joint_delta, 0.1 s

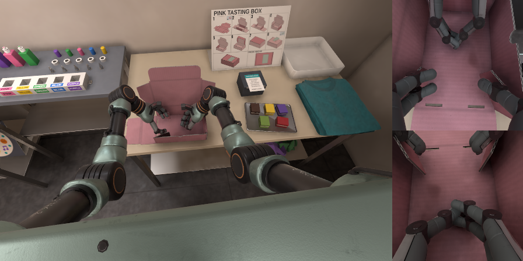R joints 30 -11 51 24 -76 3, 565 -9 18, 4 54 -84, 100 -6 1, 0, tips 0 -4 143, 12 -2 144, -12 -3 138. L joints 29 -4 59 28 -89 -2, 561 79 50, -2 -53 -85, -100 5 0, 60, tips 0 38 137, 12 -38 139, -12 -38 139. Torso joints 803. Base. Camera 113 -7 747, 49 -6 -87, -13 -99 0

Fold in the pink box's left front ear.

R502505464503522488501t500522486i500484491m500491498 L508502490490497501501t500500500i500500500m500500500 T499 B500500500
